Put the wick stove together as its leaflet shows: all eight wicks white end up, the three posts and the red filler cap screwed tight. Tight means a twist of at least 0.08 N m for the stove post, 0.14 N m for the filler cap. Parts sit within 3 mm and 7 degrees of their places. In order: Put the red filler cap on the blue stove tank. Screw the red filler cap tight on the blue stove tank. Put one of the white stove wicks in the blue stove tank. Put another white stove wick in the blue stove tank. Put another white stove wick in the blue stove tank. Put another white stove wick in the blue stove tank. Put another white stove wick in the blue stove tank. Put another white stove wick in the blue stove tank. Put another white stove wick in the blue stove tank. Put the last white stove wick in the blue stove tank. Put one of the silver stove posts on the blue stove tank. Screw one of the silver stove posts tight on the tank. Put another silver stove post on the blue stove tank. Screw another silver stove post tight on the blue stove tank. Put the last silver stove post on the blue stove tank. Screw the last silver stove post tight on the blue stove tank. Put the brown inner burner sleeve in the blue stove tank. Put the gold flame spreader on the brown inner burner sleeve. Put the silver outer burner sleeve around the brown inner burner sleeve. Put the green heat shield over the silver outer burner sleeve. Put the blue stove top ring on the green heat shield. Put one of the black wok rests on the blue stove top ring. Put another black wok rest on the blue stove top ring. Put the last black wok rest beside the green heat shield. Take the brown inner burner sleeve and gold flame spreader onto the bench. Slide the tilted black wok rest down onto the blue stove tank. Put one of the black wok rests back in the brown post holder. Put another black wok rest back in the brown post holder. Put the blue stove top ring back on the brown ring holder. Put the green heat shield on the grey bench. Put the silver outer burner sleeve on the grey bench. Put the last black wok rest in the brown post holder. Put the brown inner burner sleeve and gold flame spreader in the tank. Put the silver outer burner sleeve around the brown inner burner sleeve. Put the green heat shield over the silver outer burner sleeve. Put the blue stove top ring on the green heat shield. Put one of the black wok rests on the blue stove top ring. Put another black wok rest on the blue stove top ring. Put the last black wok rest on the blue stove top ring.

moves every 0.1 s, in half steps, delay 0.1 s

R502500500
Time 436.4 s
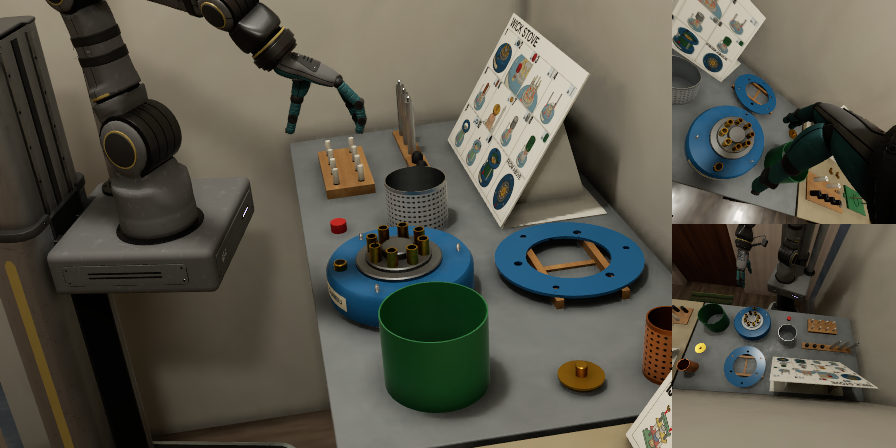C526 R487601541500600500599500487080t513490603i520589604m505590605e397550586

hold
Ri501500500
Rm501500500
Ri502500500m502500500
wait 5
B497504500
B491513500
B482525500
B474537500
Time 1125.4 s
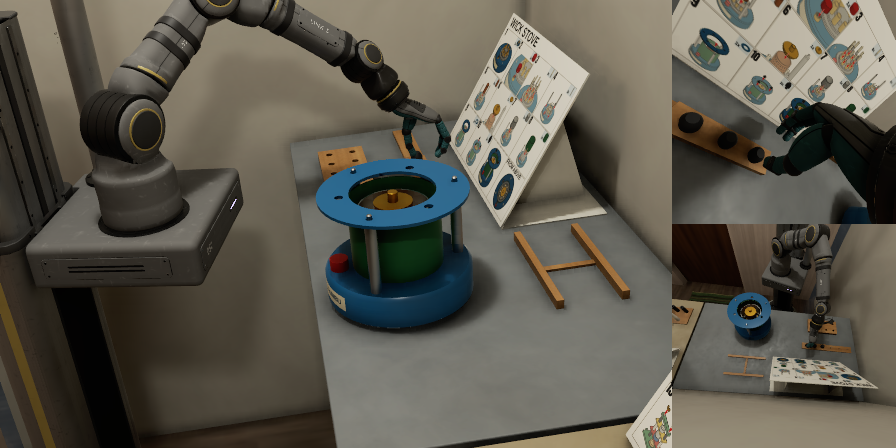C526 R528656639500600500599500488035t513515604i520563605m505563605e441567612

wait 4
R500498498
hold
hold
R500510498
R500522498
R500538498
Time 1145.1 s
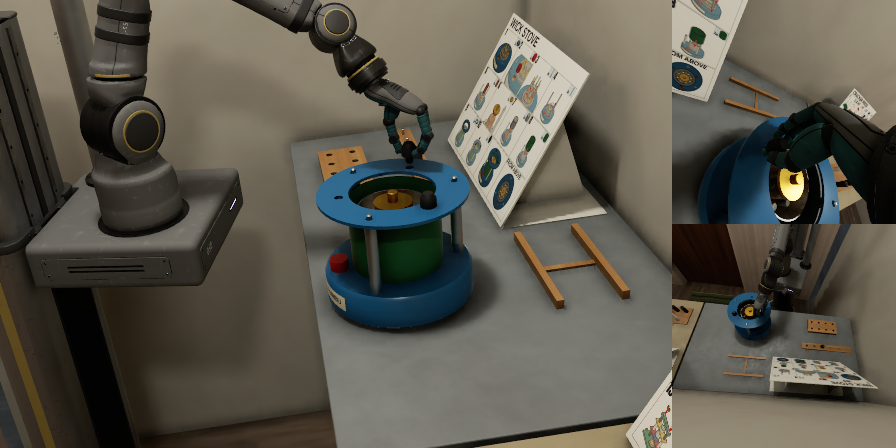C526 R517623566500600500589500454017t512524604i520553605m505554605e423541578

R500516498
R502512500
R502508500
hold
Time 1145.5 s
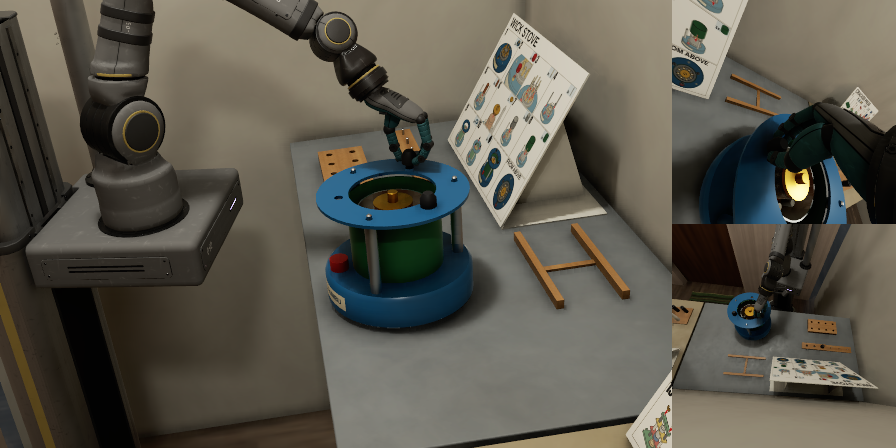C526 R517626566500600500589500453017t512524604i520553605m505554605e424541579

hold
hold
R500504498t501509498i499495499m500496498
R500510498t500503499i500498499m500498499
Rt500499500i500501500m500501500
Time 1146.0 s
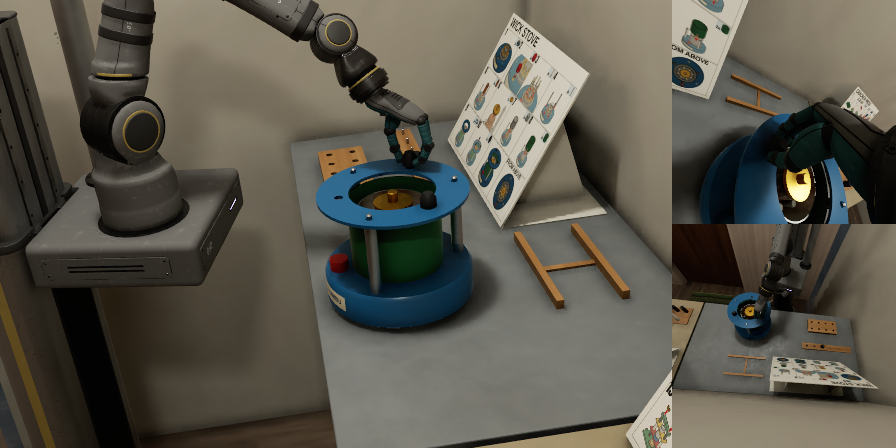C526 R517627566500600500589500454017t512523604i520554605m505554605e425542579

Rt500499500i500501500m500501500
Rt500499500i500502500m500502500
Rt500498500i500503500m500503500
Rt500495500i500506500m500506500
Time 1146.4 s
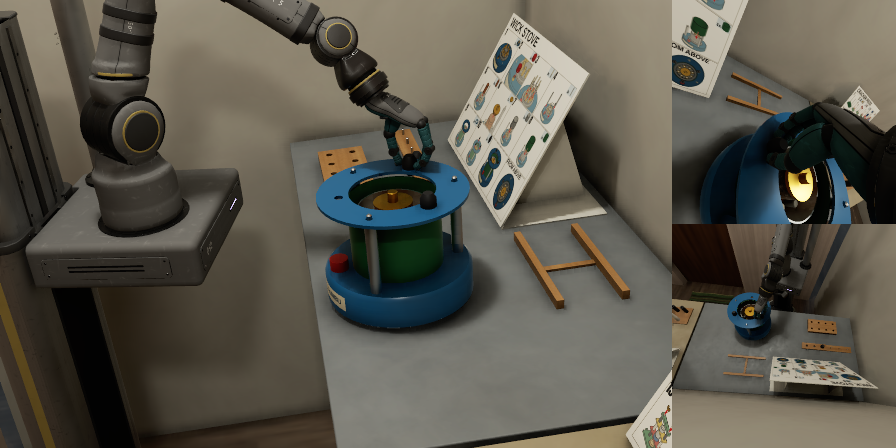C526 R517628566500600500589500454021t512521604i520555605m505556605e425542580

hold
Rt501498500
hold
Rt501500500
R502498498
R502484498
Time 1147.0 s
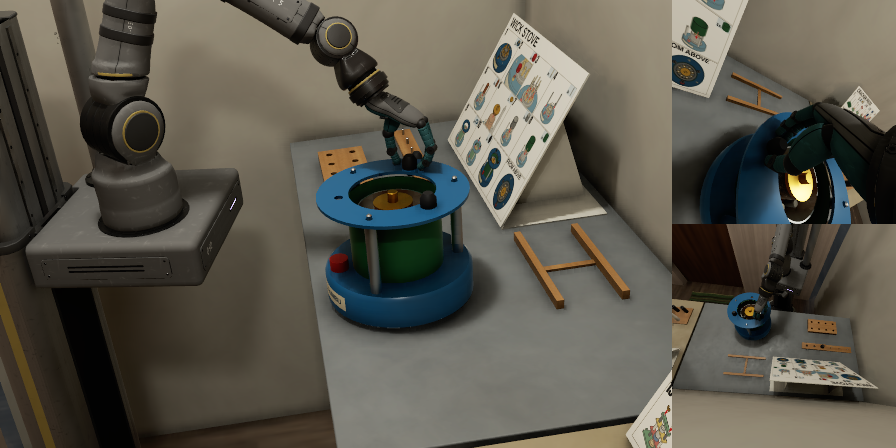C526 R517628566500600500589500454030t513518604i520561605m505561605e425542580

R500466500t500498500i500502500m500502500
R502452508500498500500
R502452518500496500500
R504468538500492500500
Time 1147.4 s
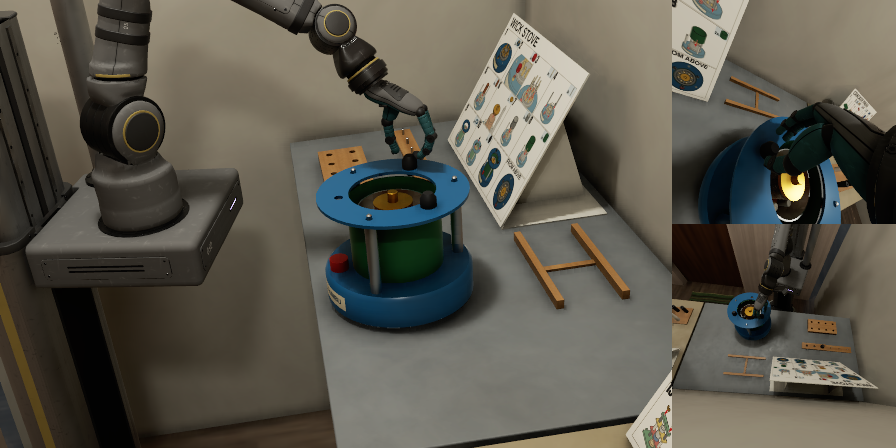C526 R517622566500600500589500454033t513516604i520562605m505563605e423541578

R506488558500488500500
R508510578500484500500
R509524594500480500500
R511536606500478500500
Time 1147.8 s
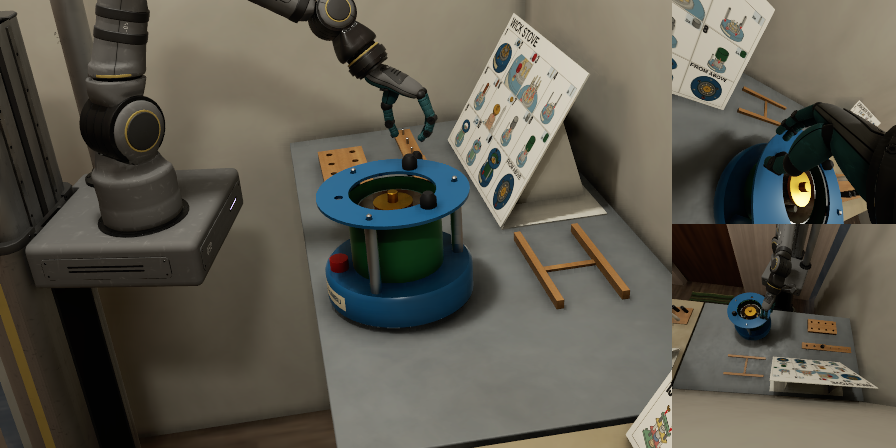C526 R518621577500600500592500461034t513516604i520563605m505563605e422541578

R513540614502476500500
R512544618502476500500
R510546618502474500500
R510546618500474500500
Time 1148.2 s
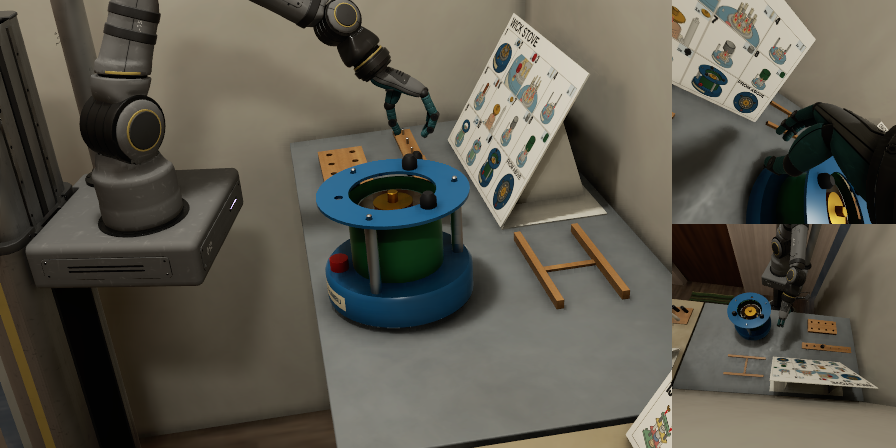C526 R520628597500600500597500474034t513516604i520563605m505563605e426543586

R512546618500476500500
R512544618502476500500
R512544620502476500500
R510544618502474500500
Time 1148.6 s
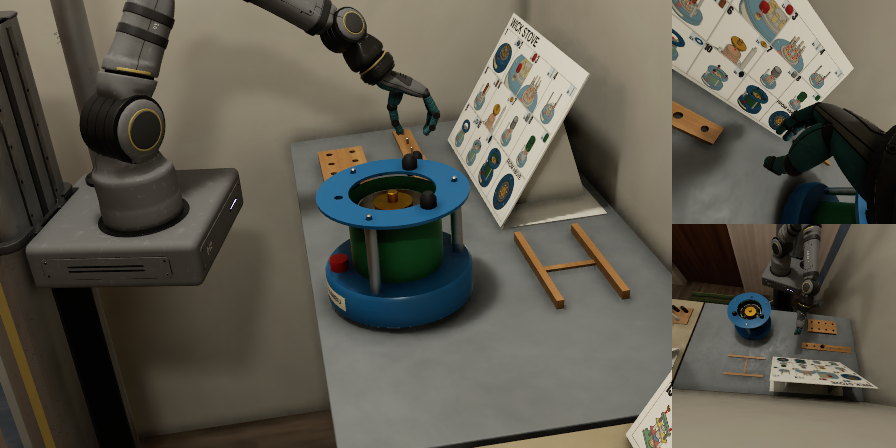C526 R522636619500600500599500489034t513516604i520563605m505563605e431548595

R512546618502474500500
R511546616502474500500
R511544616502476500500
R510542612502476500500
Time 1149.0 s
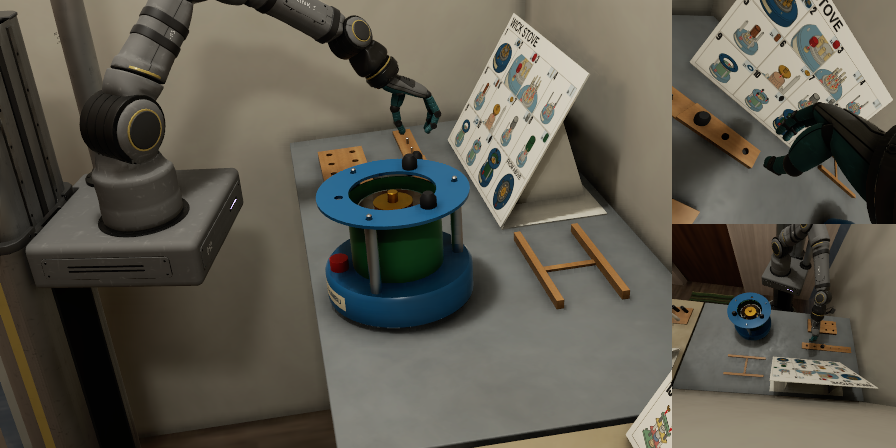C526 R524644640500600500600500505034t513516604i520563605m505563605e437556604

R510538602502478498500
R509536586500482498500
R508532570502486498500
R506528548502490500500
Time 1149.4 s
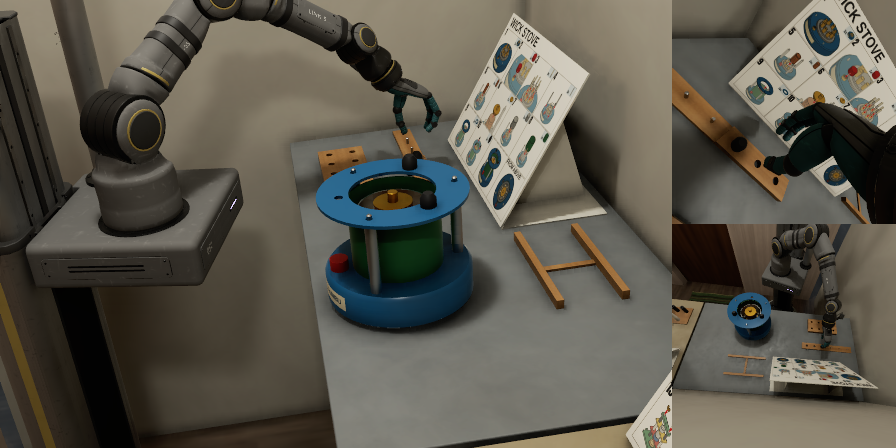C526 R525651658500600500598500517034t513516604i520563605m505563605e442566611

R503524526502494500500
R500518512
R501510504500498500500
hold
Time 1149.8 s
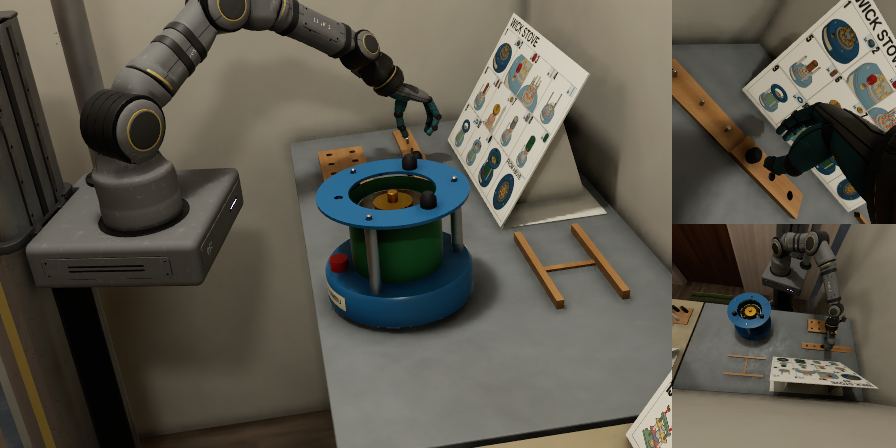C526 R526656664500600500598500521034t513516604i520563605m505563605e445572614

R502500498
hold
hold
R500510500
R498522500
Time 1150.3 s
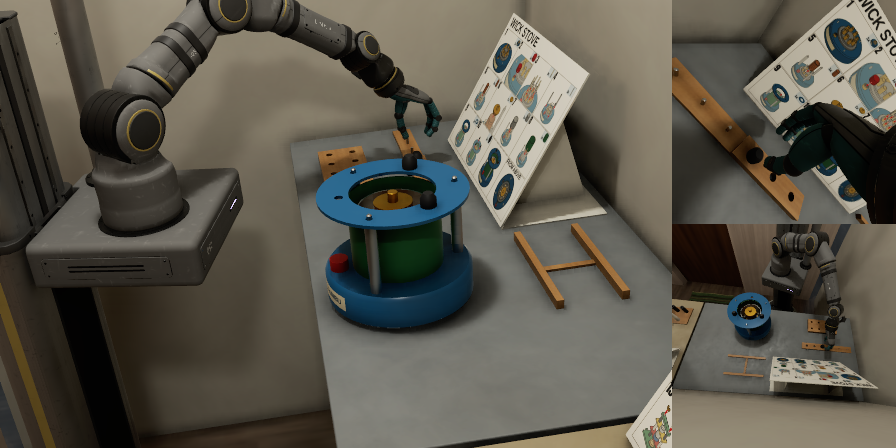C526 R526656664500600500598500522034t513516604i520563605m505563605e445573614

R496538501
R494546501502500500500
R496546501
R498544498t500503500i500497500m500497500
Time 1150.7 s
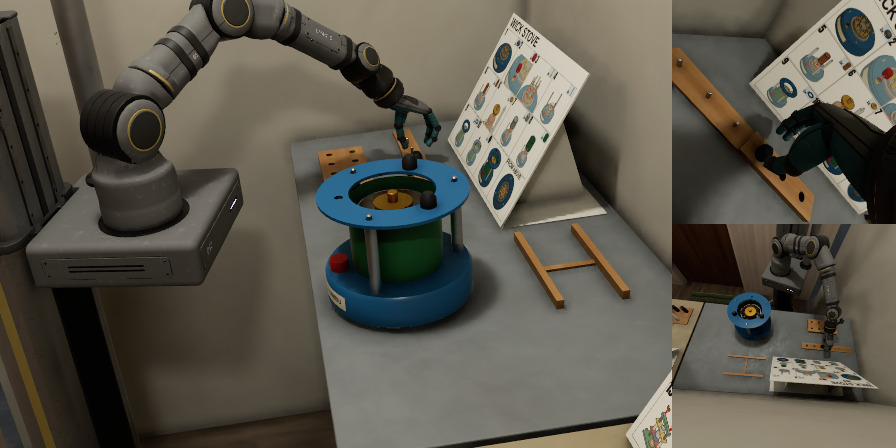C526 R525663664500600500598500522034t513516604i520563605m505563605e445576615

R502534498t500505500i500495500m500495500
R502526498i500495500m500495500
R500514498t500504500i500495500m500495500
R500506498t500503500i500495500m500495500
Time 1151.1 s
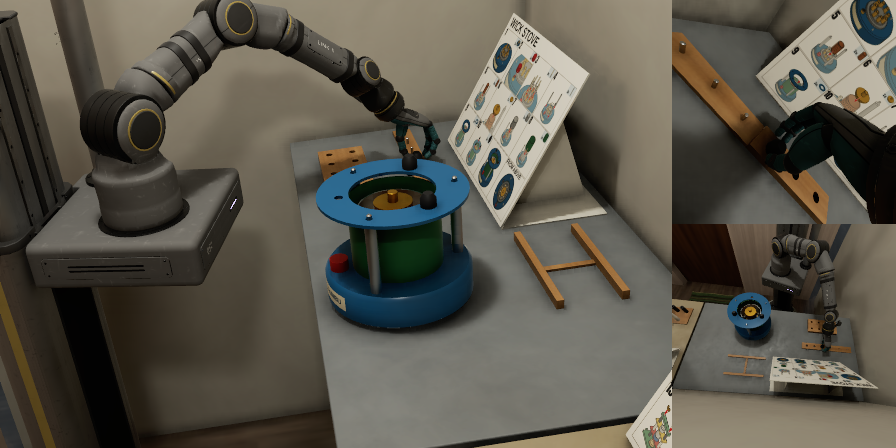C526 R525669664500600501598500522025t513520604i520558605m505559605e446580617

Rt500503500i500495500m500495500
Rt500504500i500494500m500495500
Rt500499500i500494500m500499500
Rt500501500i500498500m500499500
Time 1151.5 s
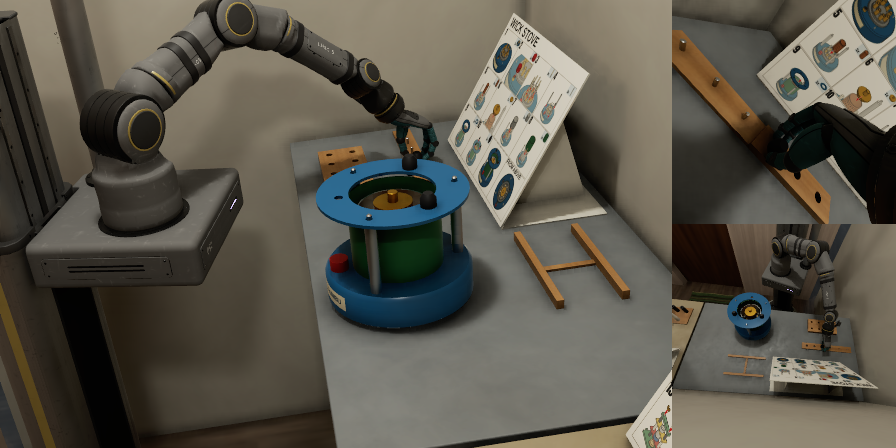C526 R525669664500600501598500521019t513522605i520553606m505554606e446580617

Rt500506499i499498499m500497499
Rt501512497i499497498m500494498
Ri499496498
Ri499495499m500494498
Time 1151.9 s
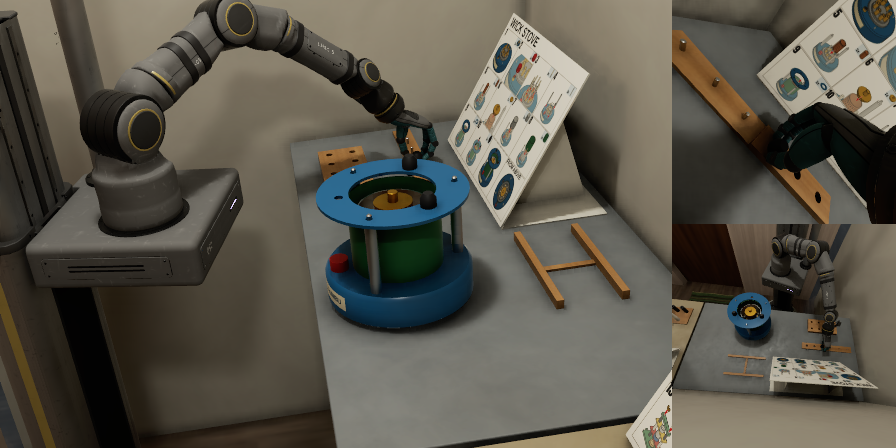C526 R525669664500600501598500521017t513523604i520552605m505554606e446580617

Ri499495499
hold
hold
R500484498
R500468498
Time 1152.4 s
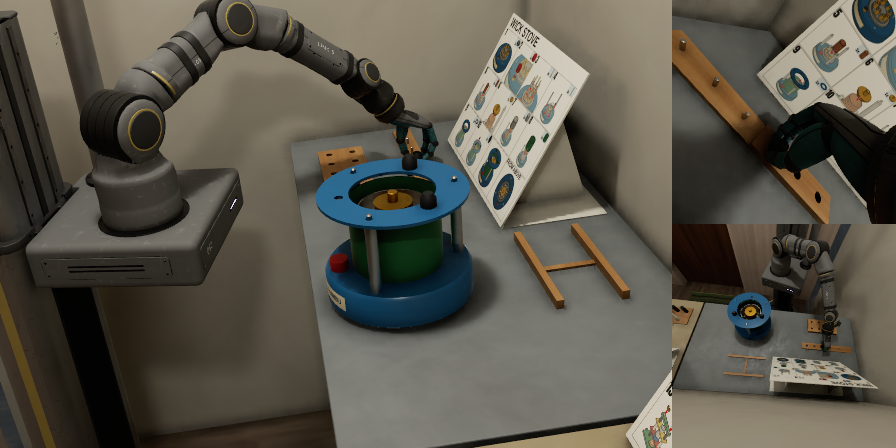C526 R525669664500600501598500521017t513523604i520552606m505554606e446580617

R498448492
R498438482
R496438460t501511497i499494498m500493497
R491446435t501512497m500492497
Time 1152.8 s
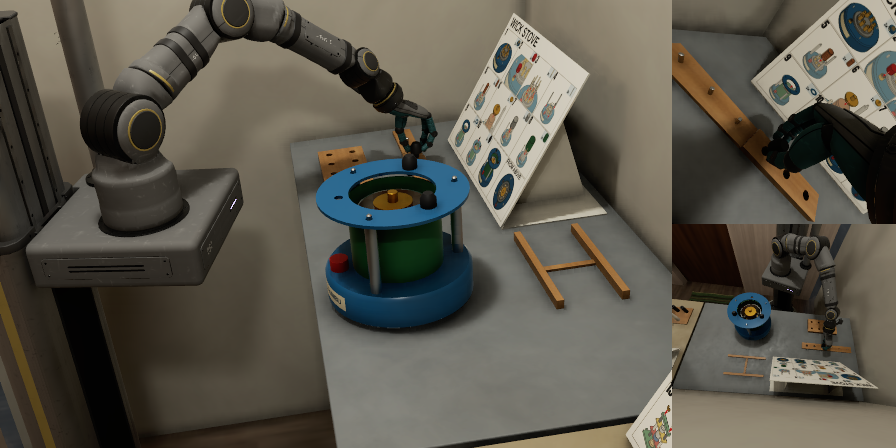C526 R525662663500600501598500521017t513523604i520552606m505554606e445575615

R486450409t501514497i499493498
R483448393
R481444385t501514496
R480444382
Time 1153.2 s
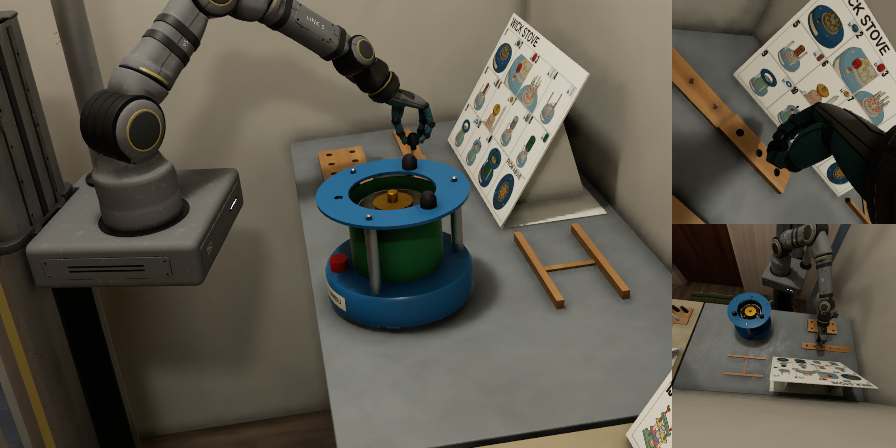C526 R523653650501600501598499522016t513523605i520551605m506554606e442562608

R478444380
R476444380
R472444381
R470446382
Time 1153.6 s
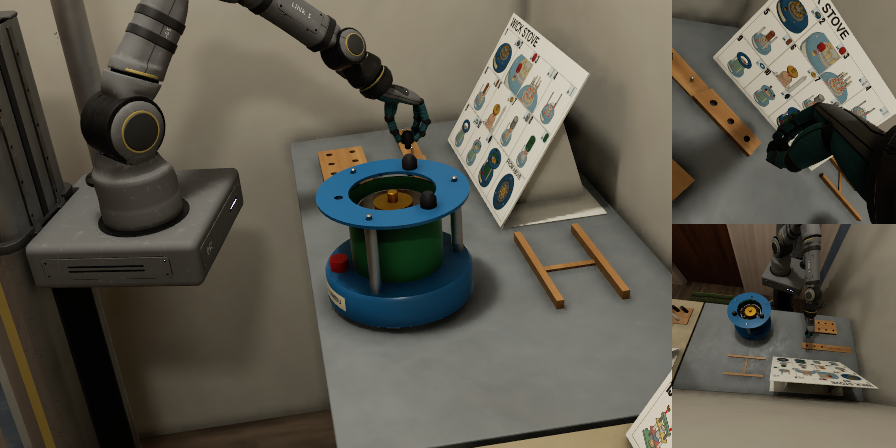C526 R519643629501600501598499521016t513523604i520551606m506554606e436550594

R470446382
R468446380
R466446380
R464446381
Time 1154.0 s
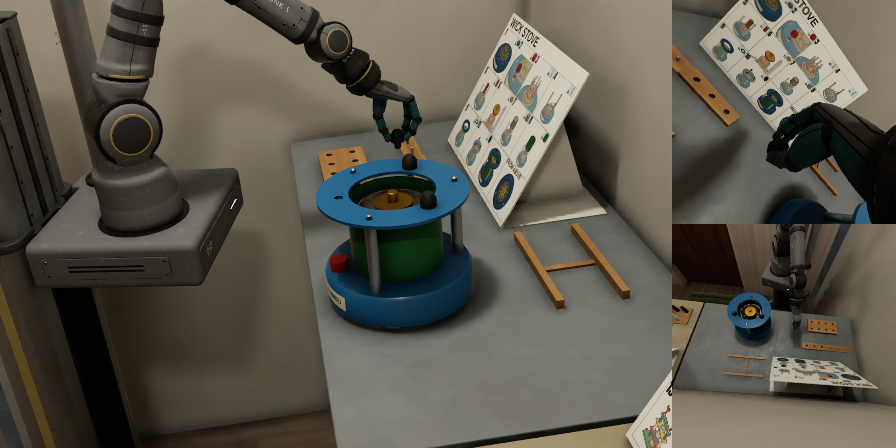C526 R514634608501600501598499521016t513523604i520551606m506554606e428542579

R462448383
R462448383
R460454382
R458462380
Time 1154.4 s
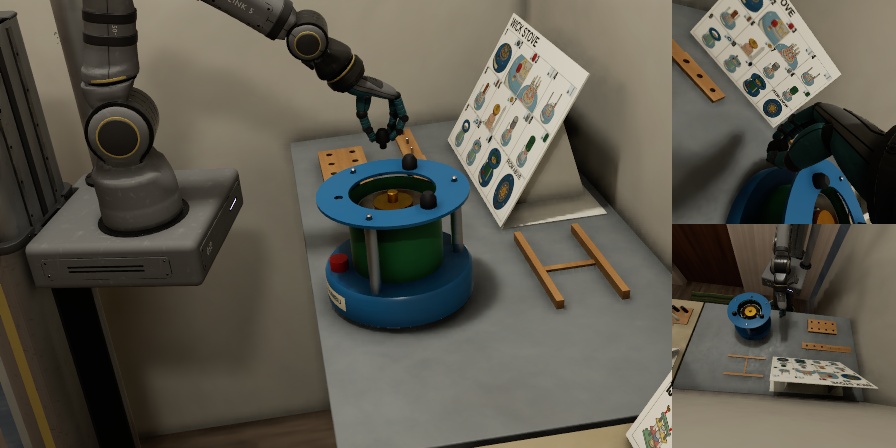C526 R507625588501600501598499521016t513523604i520551606m506554606e414539571

R455472378
R451482379
R452488383
R454492391
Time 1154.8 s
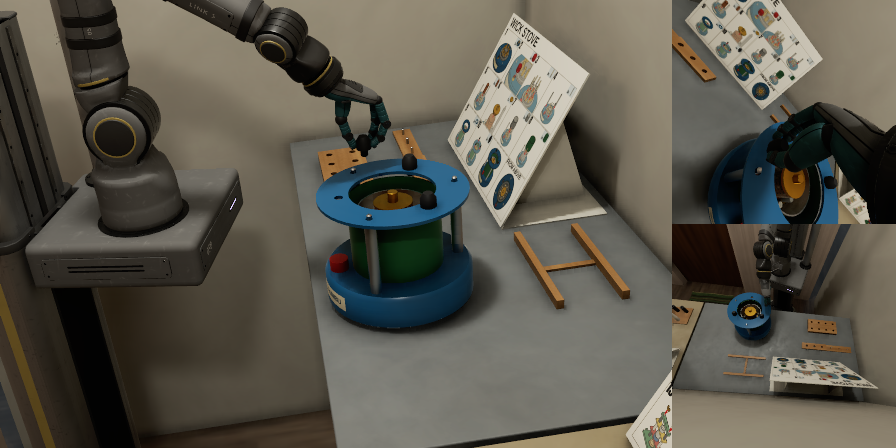C526 R499619567501600501598499521016t513523604i520551606m506554606e404539569

R460496404e481502486
R467500419
R478506443
R486510462
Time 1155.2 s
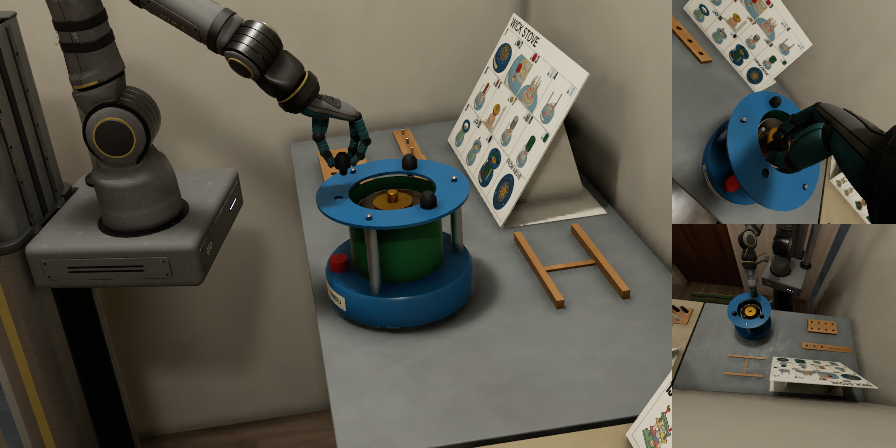C526 R491619550501600501598499522016t513523604i520551606m506554606e400539567

R494510481
R498508490
hold
hold
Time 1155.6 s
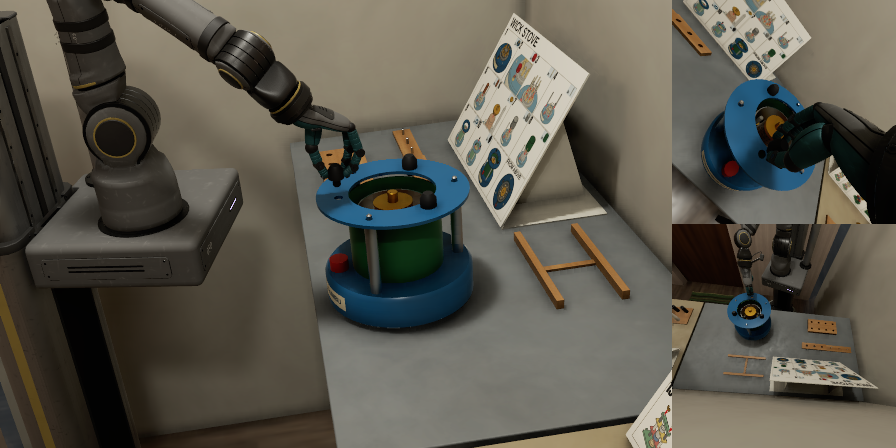C526 R489620545500600501598500522016t513523604i520551606m506554606e401539566

R500500498
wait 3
R502500500
hold
hold
R502500502
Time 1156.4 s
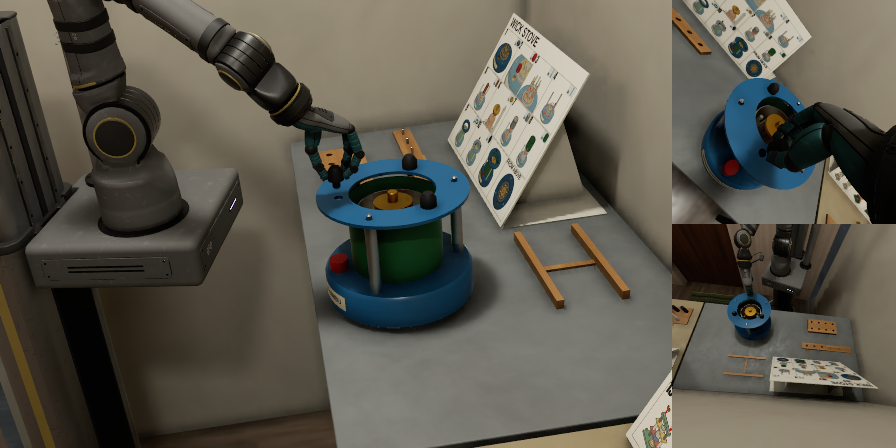C526 R489621545500600501598500521016t513523604i520551606m506554606e401539566

hold
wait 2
R502504500
R502506502
R502510502
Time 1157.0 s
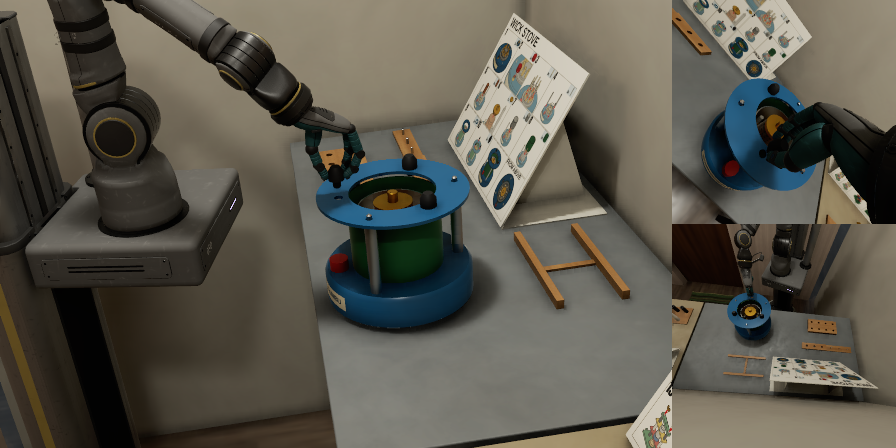C526 R489621545500600501598500521016t513523604i520551606m506554606e401539566

R502512500
R502516500t501511497i499495498
R502518500t501509498i499496499m499493498
R502518500
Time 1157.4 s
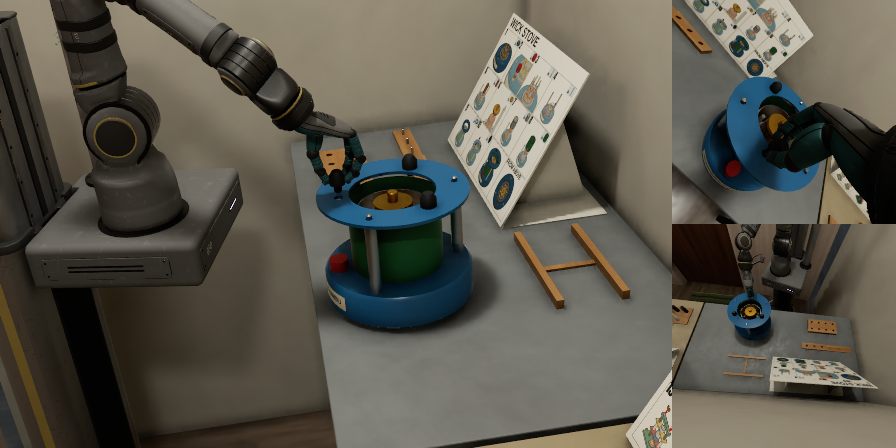C526 R489623545500600501598500521016t513523604i520551606m506554606e402539566

R502516498
R500514498m500494497
R500512500
hold
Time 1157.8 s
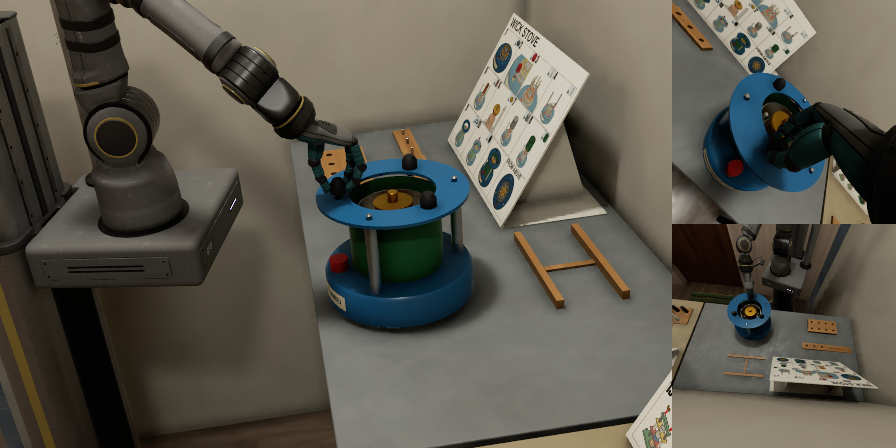C526 R489626545500600501598500522017t514522605i520551606m505553606e404539566

hold
hold
R502504498t500508498i500497499m500496498
R500508498t500503500i500499500m500499500
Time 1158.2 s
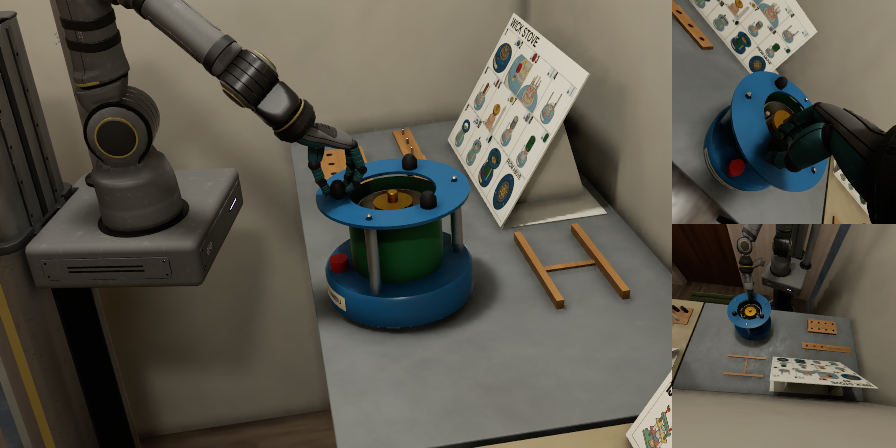C526 R489627545500600501598500521017t514522605i520551606m505553605e405539566

R500510498t500499500i500501500m500501500
Rt500499500i500501500m500501500
R502502500t500498500i500502500m500502500
R502500500t500497500i500503500m500502500
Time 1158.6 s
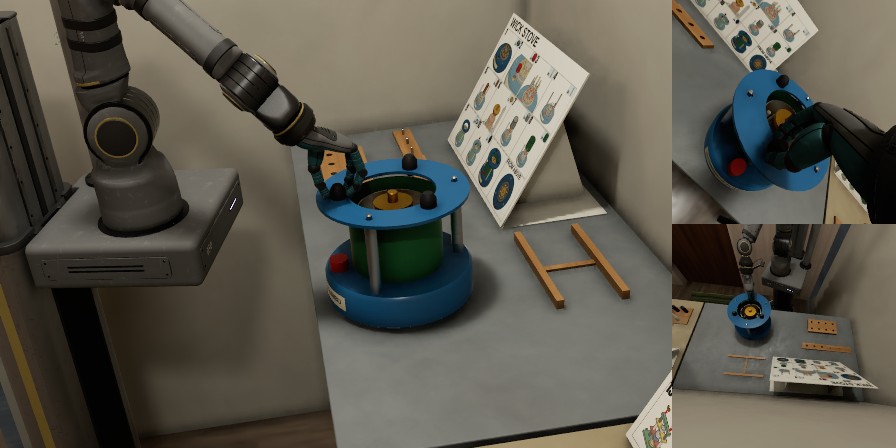C526 R489628545500600501598500521020t513521605i520552606m505555606e406539566

Rt500494500i500508500m500506500
Rt500493500i499510500
Ri500507500
Rt499497500i500502500
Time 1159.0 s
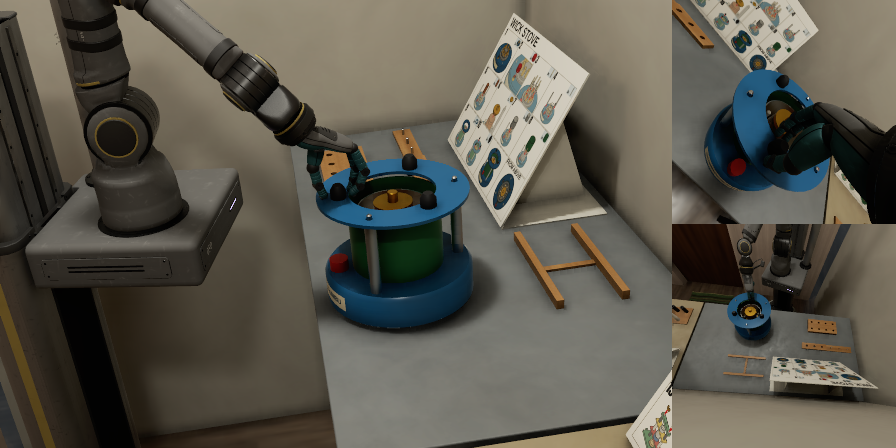C526 R489628545500600501598500521032t513516605i520560606m505560606e406539566

Rt499500500
Rt500501500
R502490498t500502500
R500480498t500499500i500503500m500503500
R500464500t500492500i500509500m500509500
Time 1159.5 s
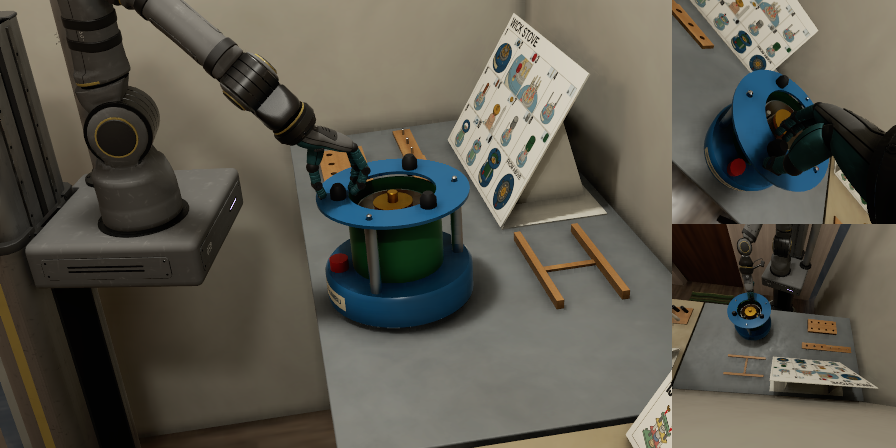C526 R489627545500600501598500521033t513515605i520561606m505561606e406539566

R500456500t500487500i500514500m500514500
R502452500500506500500t500489500
R502454500500512500500t500494499
R502462500500520500500
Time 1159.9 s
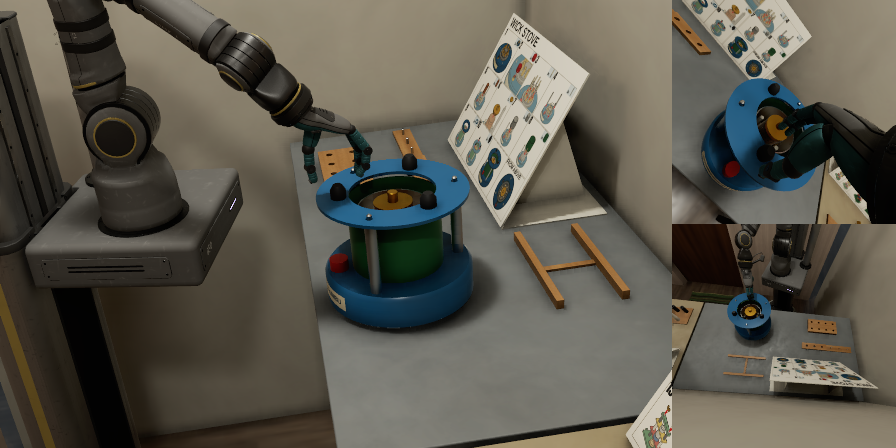C526 R489620545500600501598500520057t513504605i520574606m505574606e401539566

R502472500500524500500
R502478498500530500500
R502482498500534500500
R500482500500540500500
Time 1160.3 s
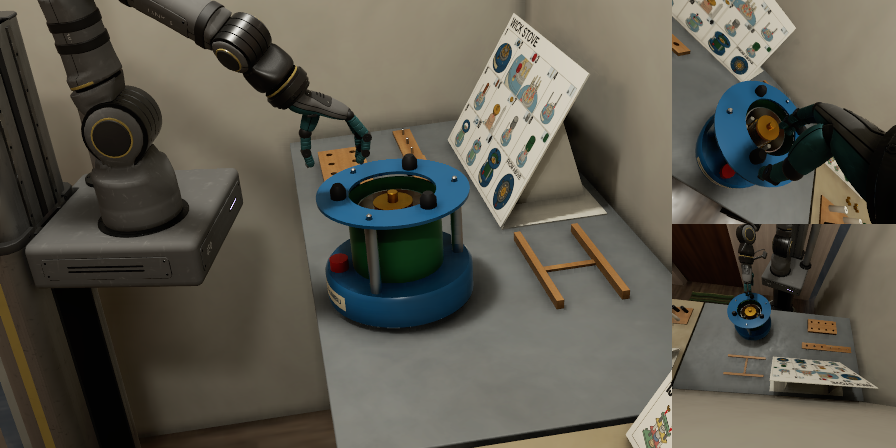C526 R489615545500600500600500504059t513503604i520575606m505575606e396540568

R500482500500542500500
R502480500500544500500
R502482498500544500500
R502482498500544500500
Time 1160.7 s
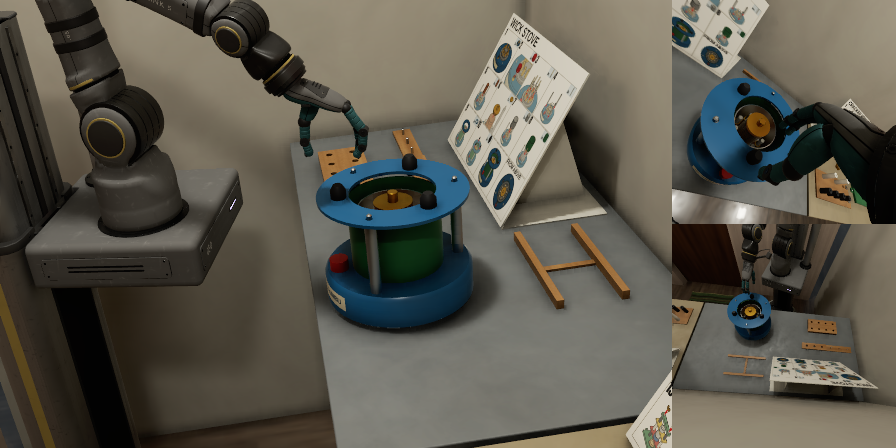C526 R489612545501600500598499479059t513503604i520575606m505575606e393540573

R502482500500544500500
R502480500500544500500
R502480500500544500500
R502482498500544500500
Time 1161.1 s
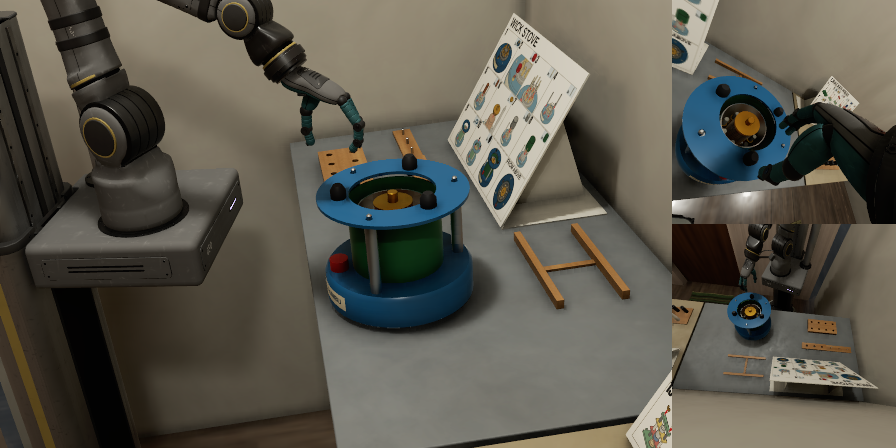C526 R489608545501600500589499454059t513503604i520575606m505575606e393541580

R502482500500544500500
R502482500500542500500
R502482500500538500500
R502486498500534500500
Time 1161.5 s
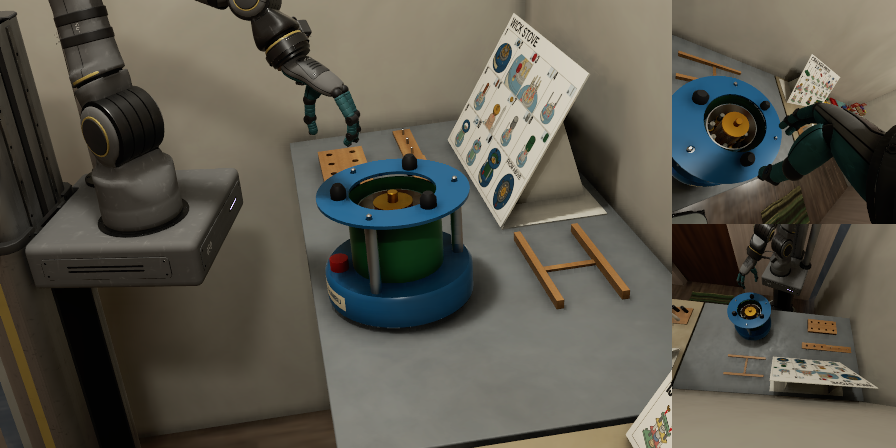C526 R489605545501600500573499432059t513503604i520575606m505575606e395541585

R502488498500530502500
R500490498500524502500
R500490500500520500500
R502492498500516500500
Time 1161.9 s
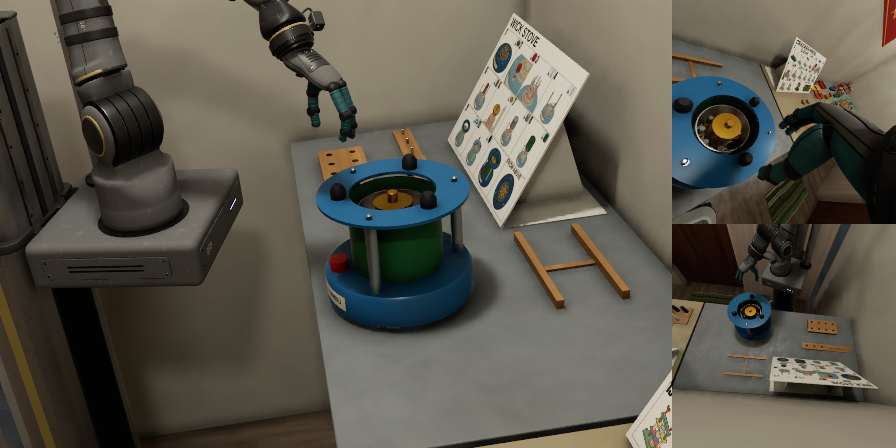C526 R489603545500600500560500420059t513503604i520575606m505575606e397542587

R502494498500512500500
hold
R502498500500504500500
hold
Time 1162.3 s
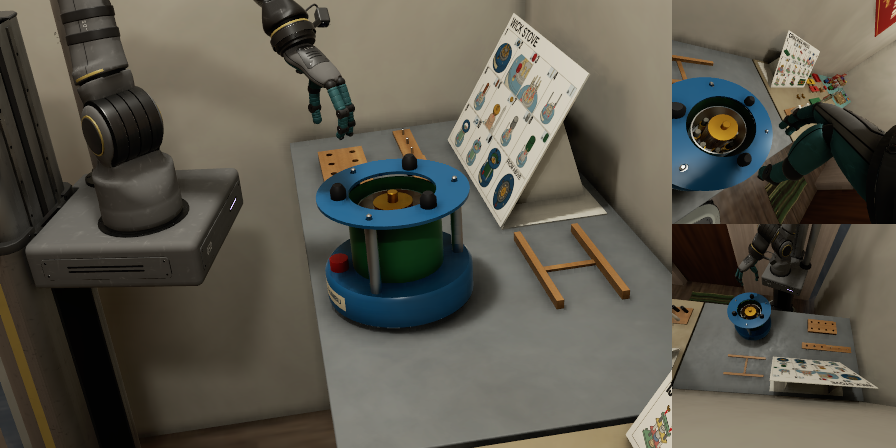C526 R489602545500600500555500416059t513503604i520575606m505575606e398542588

hold
hold
hold
hold
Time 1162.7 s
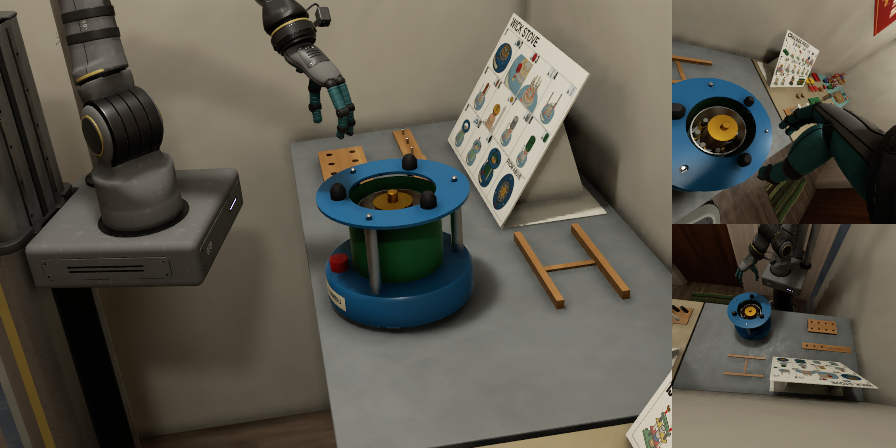C526 R489602545500600500554500416059t513503604i520575606m505575606e399542588

hold
hold
hold
hold
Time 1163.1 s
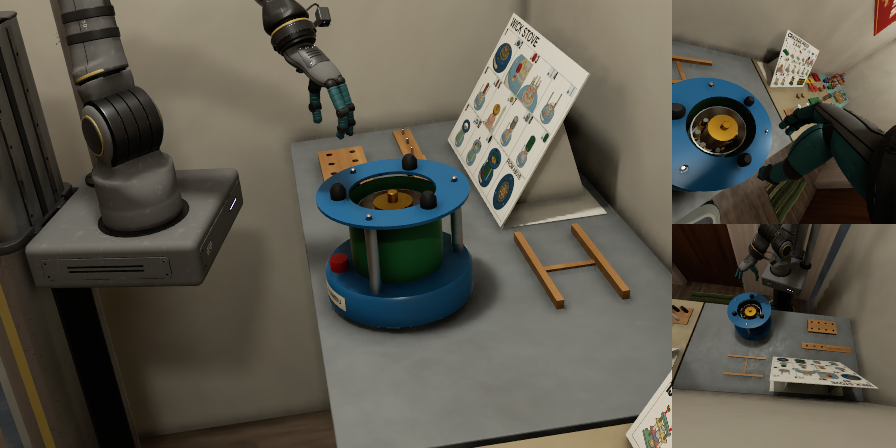C526 R489602545500600500554500416059t513503604i520575606m505575606e399542588

done
